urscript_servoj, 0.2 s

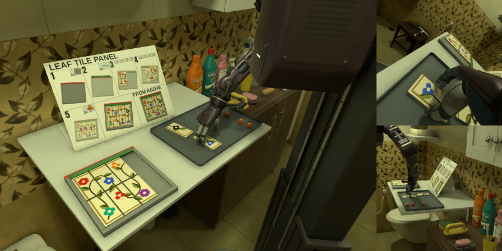R joints -48 58 -11 110 -105 17 125, 178 -264 27, 0 0 -100, 65 76 0, 55, tips 13 5 104, 20 73 105, 5 73 105, -8 34 55, -18 33 50. Torso joints 926. Base. Camera 229 502 577, 3 -83 -55, -100 -7 5
servoj([-0.8292, 1.0143, -0.1999, 1.9112, -1.8242, 0.2930, 2.1778])
rq_move(80)
set_thumb([0.013, 0.005, 0.104])
set_index([0.020, 0.073, 0.105])
set_middle([0.005, 0.073, 0.105])
set_ring([-0.008, 0.034, 0.055])
set_little([-0.018, 0.033, 0.050])
set_torso([0.926])
set_base([0.000, 0.000, 0.0000])

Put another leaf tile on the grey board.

servoj([-0.7966, 1.0043, -0.2331, 1.8773, -1.7858, 0.2868, 2.1301])
set_thumb([0.012, 0.005, 0.104])
set_middle([0.005, 0.072, 0.105])
set_little([-0.017, 0.033, 0.049])
